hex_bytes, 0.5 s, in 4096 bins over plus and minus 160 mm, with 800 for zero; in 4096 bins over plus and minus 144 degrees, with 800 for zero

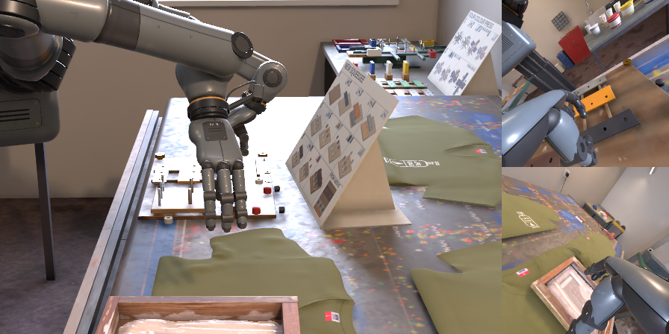R -39 466 1206, -1 100 1, 21 1 -98, 96, tips 17 -13 122, 29 106 123, 6 107 125, -18 107 121. L -61 601 1865, -1 100 0, 96 1 27, 18, tips 17 -23 108, 26 -70 109, 6 -44 75, -13 -40 67. Base. Camera 657, 0 32 95, 100 0 0

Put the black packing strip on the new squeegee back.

800800800800800800000800800800800800800800800800800800800833803841800800800C93800800800800800800800800800800800800800800800
